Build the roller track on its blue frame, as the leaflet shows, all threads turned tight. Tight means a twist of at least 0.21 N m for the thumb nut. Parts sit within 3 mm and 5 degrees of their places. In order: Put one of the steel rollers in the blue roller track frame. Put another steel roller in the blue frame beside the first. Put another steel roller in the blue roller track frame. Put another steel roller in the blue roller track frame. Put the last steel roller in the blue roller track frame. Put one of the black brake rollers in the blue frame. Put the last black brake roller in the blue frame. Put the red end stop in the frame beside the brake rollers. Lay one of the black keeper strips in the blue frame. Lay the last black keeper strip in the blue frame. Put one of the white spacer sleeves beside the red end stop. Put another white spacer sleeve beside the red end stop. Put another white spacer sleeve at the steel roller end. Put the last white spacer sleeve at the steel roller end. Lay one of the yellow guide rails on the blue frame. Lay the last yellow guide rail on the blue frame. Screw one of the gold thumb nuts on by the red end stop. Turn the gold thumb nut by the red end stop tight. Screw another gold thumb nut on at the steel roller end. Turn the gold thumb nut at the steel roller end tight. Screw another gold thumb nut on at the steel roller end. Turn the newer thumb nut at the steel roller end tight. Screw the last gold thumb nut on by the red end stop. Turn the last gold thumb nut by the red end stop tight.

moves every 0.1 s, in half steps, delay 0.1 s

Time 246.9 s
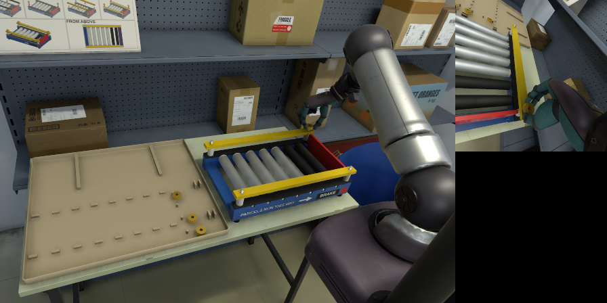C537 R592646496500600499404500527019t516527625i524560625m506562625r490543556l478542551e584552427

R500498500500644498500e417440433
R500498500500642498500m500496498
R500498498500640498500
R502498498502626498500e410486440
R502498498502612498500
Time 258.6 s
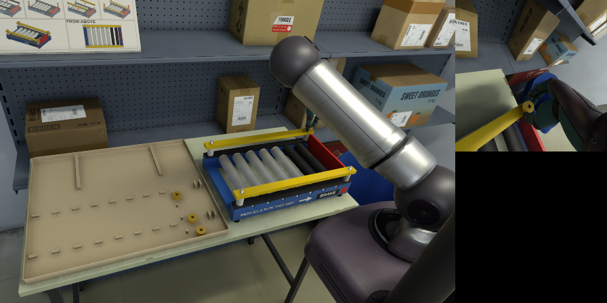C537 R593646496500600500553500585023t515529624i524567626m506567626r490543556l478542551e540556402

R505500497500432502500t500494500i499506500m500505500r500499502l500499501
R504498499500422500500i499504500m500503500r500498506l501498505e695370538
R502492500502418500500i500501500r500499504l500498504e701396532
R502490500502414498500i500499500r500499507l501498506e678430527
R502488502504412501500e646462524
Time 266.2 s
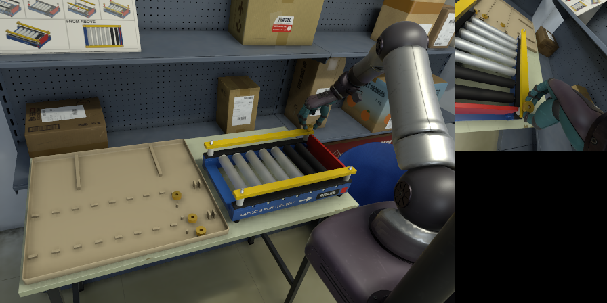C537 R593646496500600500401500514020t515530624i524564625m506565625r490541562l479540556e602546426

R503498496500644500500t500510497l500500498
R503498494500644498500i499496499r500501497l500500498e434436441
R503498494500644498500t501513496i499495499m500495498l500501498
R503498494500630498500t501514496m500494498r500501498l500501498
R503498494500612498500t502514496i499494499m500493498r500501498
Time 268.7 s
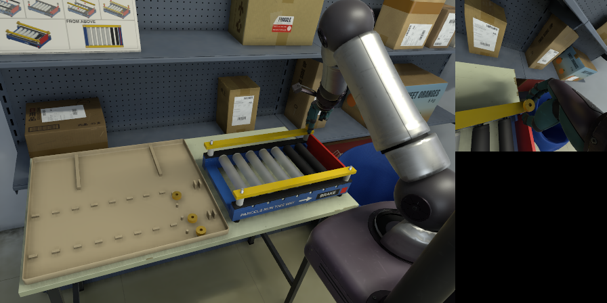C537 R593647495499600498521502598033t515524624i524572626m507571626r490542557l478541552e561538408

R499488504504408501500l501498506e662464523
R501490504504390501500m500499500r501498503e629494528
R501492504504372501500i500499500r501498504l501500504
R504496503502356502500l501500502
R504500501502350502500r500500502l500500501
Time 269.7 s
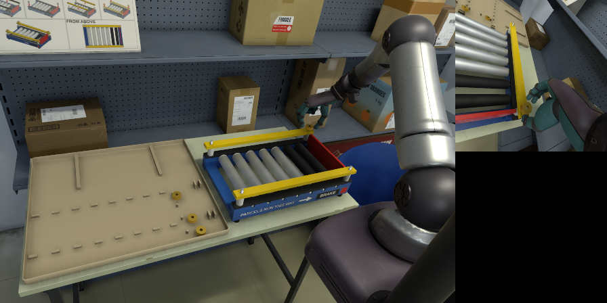C537 R593646497500600501402499519034t515522624i524571625m507571625r490540565l478539559e603544424

R505504495496350497500t500505500i500495500m500495500e486646563
R503504494496368497500
R501502494496394497500i500494500m500495500
R501500494498430498500t500504500i500500499m500495500
R501500496498466498500t500504500m499500500
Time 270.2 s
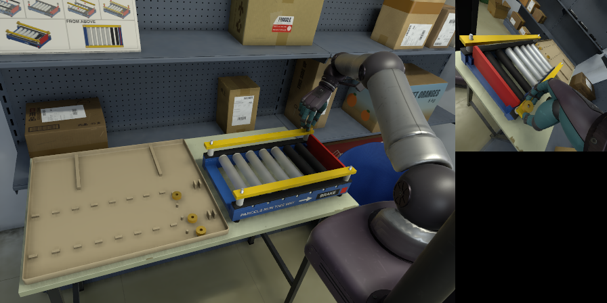C537 R593646497499600500430500429025t515527624i524568626m507566625r490540566l478539559e602568435

R503500496498524500500m500501500
R503500496498576500500t500504500
R503500494500616500500t500501499m500498499e522390465
R501498494500634500500t500506498i499497500m500494499r500500498l501501499
R501498494500642500500t502511496i499495499m500492497r500500497l501500497
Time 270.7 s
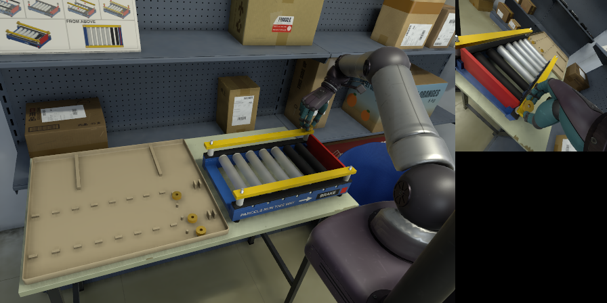C537 R593646497500600500413500451023t514530624i524569625m506567625r490540566l478539559e604564434

R501498494500646500500t503514496i499495499m500493498
R501498492500648500500i500495499r500500497l501500497e482386435
R501496492500648500500r500500497e467396434
R499496492500648500500l501500498e453410436
R499496494500648500500r500500497l500500498e445422437
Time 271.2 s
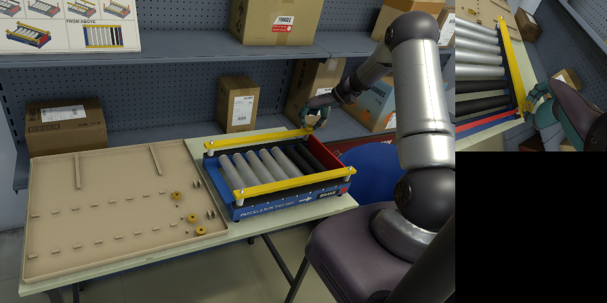C537 R593646497500600500409500542020t515531624i524567625m507564625r491540561l480539555e603542423

R497498493500646500500l500500498
R497498493500644500500
R497498493500628500500i499497499r499501497l500501498
R497498493500612500500
R497500495500598498500
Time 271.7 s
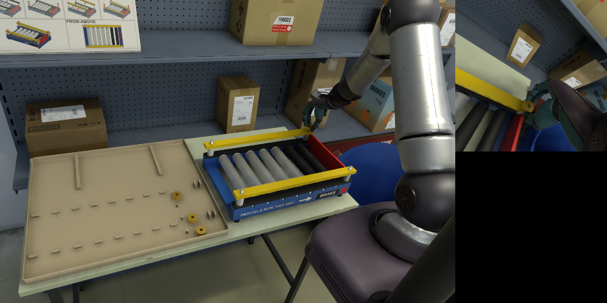C537 R593647496499600499479501598020t514531624i523567625m506564625r490541558l479540552e591530413

R497500495500590498500
R496500497502588498500i499495499r500502499l500501499
R496498499502586498500
R496496501503578496500
R496494501503556496500
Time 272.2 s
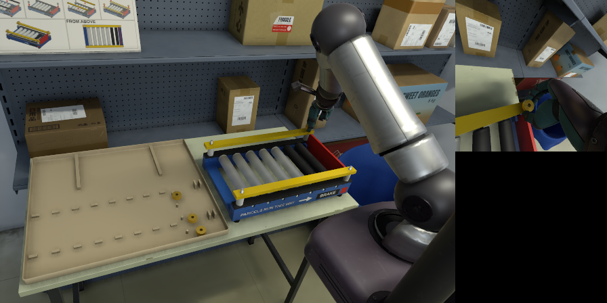C537 R593647495498600499537502593019t516532624i523568625m506565625r490542556l478541551e557540407

hold
hold
hold
hold
hold
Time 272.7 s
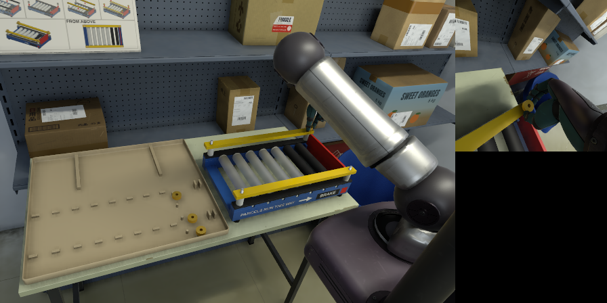C537 R593647495500600500554500584019t515532624i523568625m506565625r490543556l478541551e541554403

Rt501508498i500496499m500496499e494508499
R500496502500494500500t500502500i500499500m500499500
R500498500500472500500t500499500i500502500m500502500
R502500500500446502500t500497500i500504500m500504500
R502500498500428502500t500496500i500505500m500504500e676364539
R504498499502418500500i500503500m500503500
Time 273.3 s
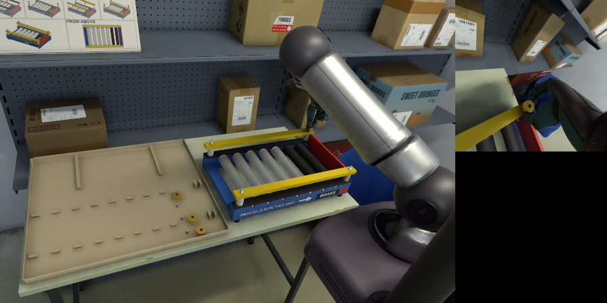C537 R593647496500600499545501589024t515530624i523569625m506567625r490543556l478541551e546549404

R502492500502414500500t500496500i500499500m500503500r500499502l500499501e726396532
R500490500502412498500e705434525
R499488504504406501500e663468521
R499490504504390501500l500500501e632496526
R502492502504370503500t501499500r500500502l500500502e605522538
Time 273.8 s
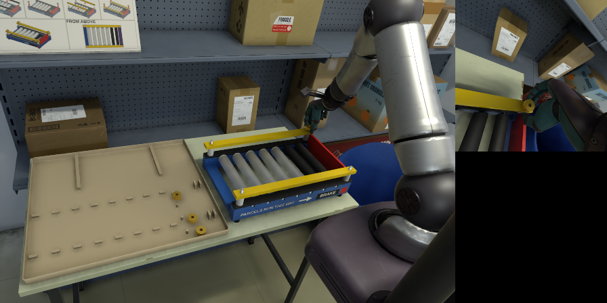C537 R593647495500600498491502600031t514525624i523570625m506571625r490542558l478540552e585530411

R502496502502356502500t501498500r500499504l501499503
R502500498502348502500i500501500r500500504
R503502496500346500500r500500504l501498503
R505504493498344500500r500500503l501499503
R505504493498344500500l500500502e528614571
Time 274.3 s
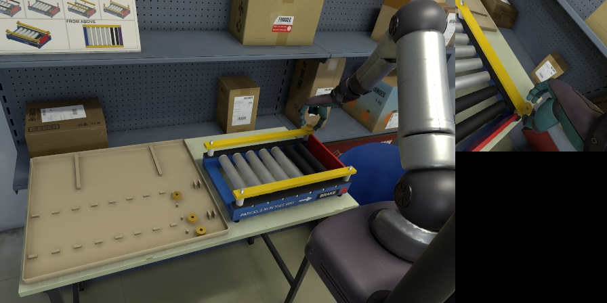C537 R593646497500600501416500555033t515523624i523571625m506571625r490541562l479539555e602537419

R505504493496346499500r500500502l500500502e512628571
R503504494496346499500e496642568
R503504494496352497500t500504500i500496500m500495500r500499502l500500502
R503502494496372497500
R501502494498398498500m500495500
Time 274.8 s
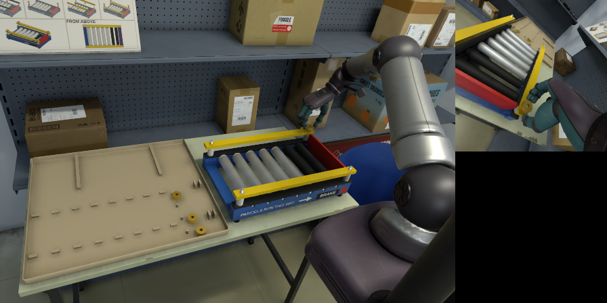C537 R593646497499600501409500458032t515523624i523570625m506571625r490541565l479538559e605559432

R501500494498434500500t500503500i500501500m500495500
R501500496498472500500m500500499
R501500496498528500500t499503500m500500499
R501500496498580500500t499503500
R503498496500618500500t500503500e522388463
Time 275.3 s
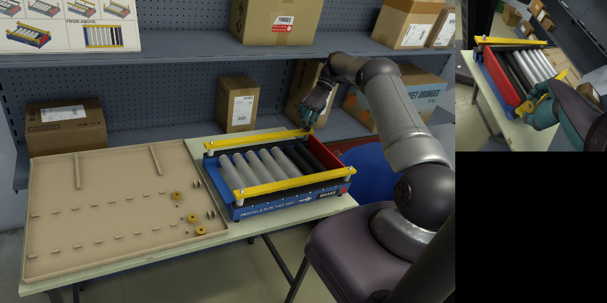C537 R593646497500600500434500425025t515528624i523570625m506567625r490540566l478539559e603572436

R501498494500636500500t500503500m500500501
R501498494500644500500t500499500
R501498494500646500500t501504499i500498500m500498499r500500499
R501498494500646500500t502510497i500495499m500495498r500500497l501501498e484388435
R501498492500646500500t502514496i500493499m500494497l501501497
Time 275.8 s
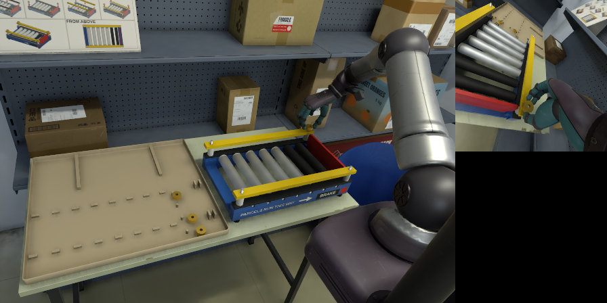C537 R593647497500600500400500498025t514529624i523570625m506567626r490540566l478539559e606549427

R499498492500646500500r500500497
R499498492500646500500t503513497m500496499r500500497l501500497e446422439
R497498491500646500500t505513497i499496499r500500497e431438445
R497498493500644500500r500500497l500500498
R497498493500628500500r500500497l500500498
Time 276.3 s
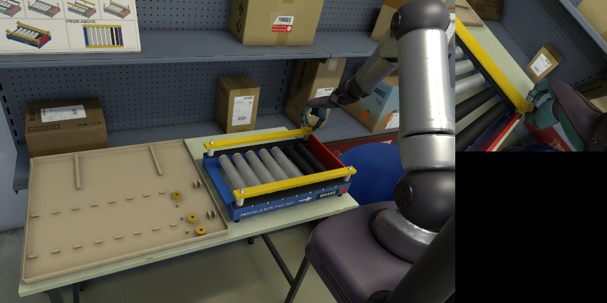C537 R594647497500600500433500575019t512531624i524566625m507564624r490540562l479539556e599533416

R497500493500612498500t506513496l500500498
R497502495500598498500r500501497l500501498
R494502497500592498500i499494499l500501498
R494500499502590498500
R494496501502588498500
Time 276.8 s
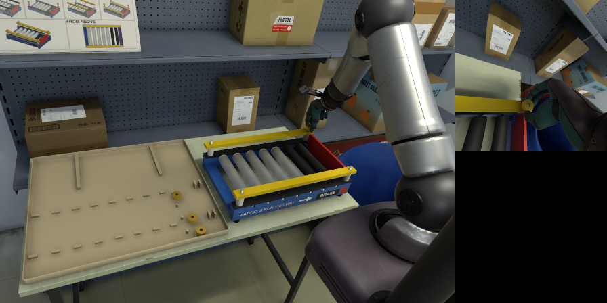C537 R594647495499600498512502599018t514533623i524568625m507564624r491541557l479540552e573533410

R491494503503574496500t504510497i499493498r499501499l500501499
R493494503503550496500
hold
Rt505511497r500502499
hold
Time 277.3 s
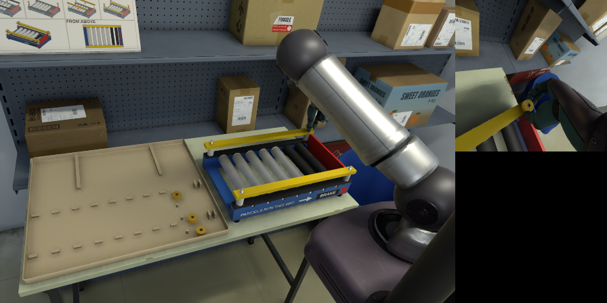C537 R593647495500600499553501585018t513533623i524567625m507564624r490541556l478541551e542554403

hold
hold
R502498498500500500500
hold
hold
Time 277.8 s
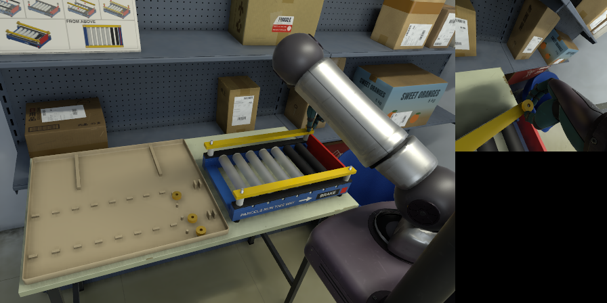C537 R593647495500600499555501584018t514533623i524568625m507564624r490543556l478542551e541555403

hold
R498496502502498500500t504510498
R495496503502492500500t502505499i499497499m500499499
R497496504502470500500t500499500i500501500m500501500
R497498504500448502500t500497500i500503500m500503500
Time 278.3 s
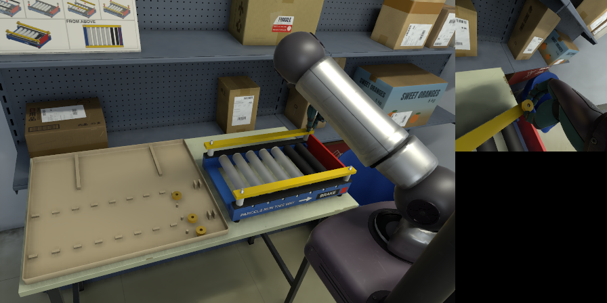C537 R593647495500600500553500585019t514532624i524568625m507564624r490543556l478542551e541554403

R500500502500430502500t501496500i500505500m500505500
R502498500500422500500i500504500
R502492500502418500500t500498500i500501500e736396532
R500488500504416499500i500498500e723430524
R500488502504414501500m500502501e691462519
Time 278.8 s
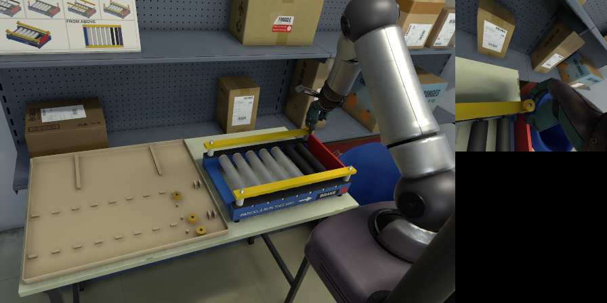C537 R593648495500600498516502599027t514528624i524573625m506568624r490543556l478542551e571533410

R499488504504398501500t500497500r500499502l500499501
R499492504502378502500t501496500r500496503l501497503
R500496502502360502500m500501500r500498506l501498505
R502498498502350502500t501497500i500501500r500499504
R505500497500346502500r500500503l500500503e558578559
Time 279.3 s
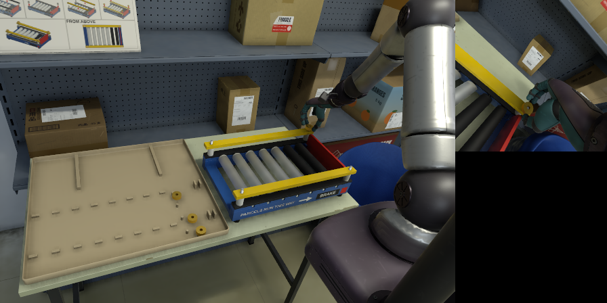C537 R593646497501600500441501581031t515524624i524570625m506570625r490540560l479539555e602531414

R505502495500346502500t500499501m500501501r500501504l500501503
R505504493498344500500
R503504492498346500500l500500502
R505504493498346500500r500500502
R503504494496348497500t500505500i500498501m500496500r500499502l500499501
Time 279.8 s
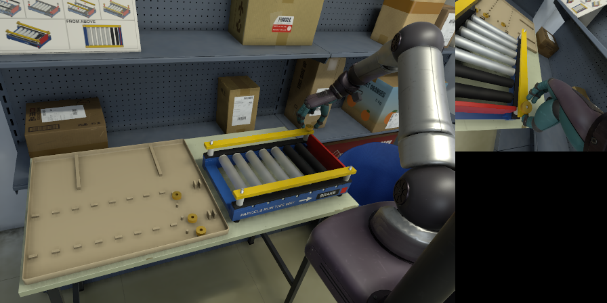C537 R593646497500600502400500492034t515522625i524571625m506572626r490541565l478540558e610547426

R503504494496364497500t500506500i500496501m500494500
R501502494496388497500t500506500i500495500m500494500
R499502494496424497500t500506500i500498500m500494500
Rt500505499i500500499m500500499
R501500494498512498500t500505499e496494499
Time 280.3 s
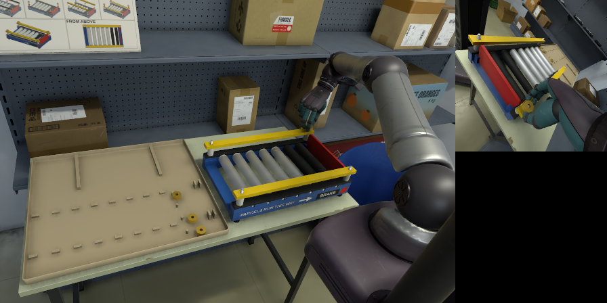C537 R593646497499600500434500425023t515529625i524568626m506566626r490540566l478539559e606570436

R503500494498566500500i500496499m500496498r500500499
R501498494500608500500t501508498i499493499m500492498r500500497l501501498
R501498494500632500500t503514496i499491498m500489497
R501498494500642500500r500500497l501501497e523370443
R503498494500646500500m499492498r500500497
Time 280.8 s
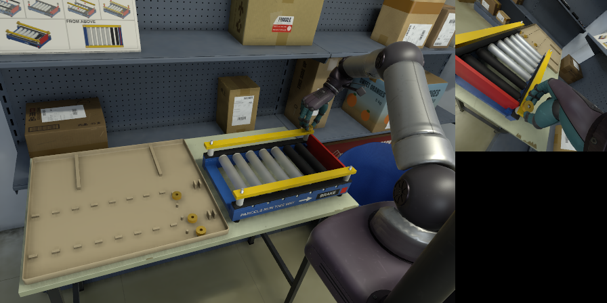C537 R593647497500600500407500464020t514531624i524566625m507565625r490540564l479540557e609560432

R503498494500648502500i499494499r500500497l500500498
R501498494500650502500r500500497l500500498
R501498494500648500500e467406434
R501498494500648500500t501515495r500500497l500501498
R499498494500648500500
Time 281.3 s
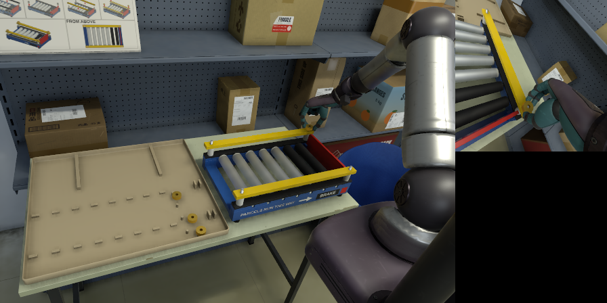C537 R593647497500600500417500556019t515530625i524565625m506563625r490540560l479540554e609538420

R499500494500646500500
R499500494500632500500m500496498r500501498l500501498
R499500494500614500500
R499502494500600498500
R499502496500590498500t503515496m500494498r499501499
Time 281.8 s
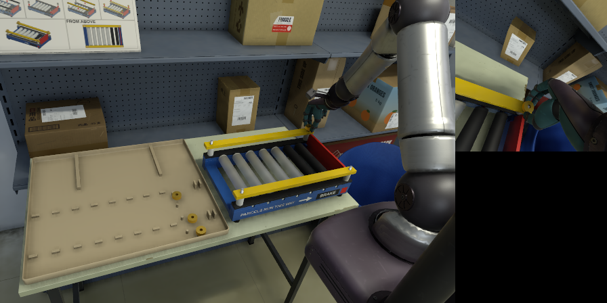C537 R593647496499600499489501599019t514530624i524565625m506564625r490541557l478542552e595529412

R498500498500586498500
R498500498500582498500
R498498500502582498500i499493498r500502499
R496496499503564496500
R496496499503542496500
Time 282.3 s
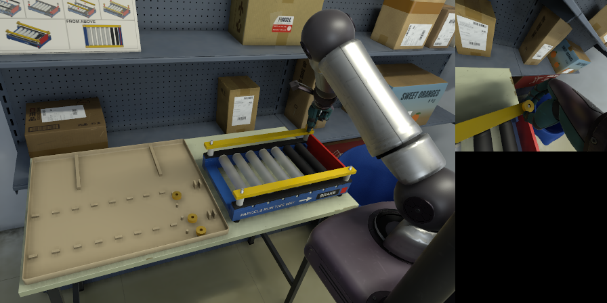C537 R593647496499600499543502590019t515531624i524566625m506564625r490543556l478542551e553543406

R498496500
hold
hold
hold
R500498500500498500500t502512497m500494498
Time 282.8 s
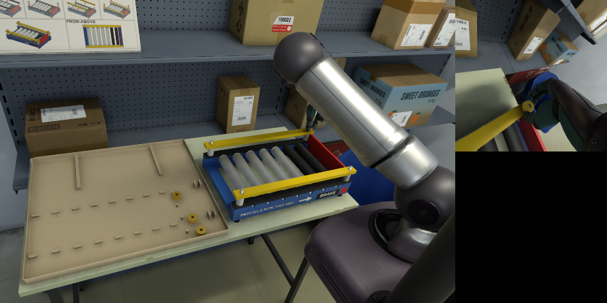C537 R593647496500600500554500584019t514531624i524566625m506564626r490543556l478542551e541555403

R500498498500494500500t501506499i500497499m500497499
R500498498500474502500t500499500i500501500m500501500
R502500498500450502500t500498500i500503500m500503500
R502500498500432502500t500495500i500504500m500505500
R504498499502424500500t500493500i500506500m500506500r500499502l500499501
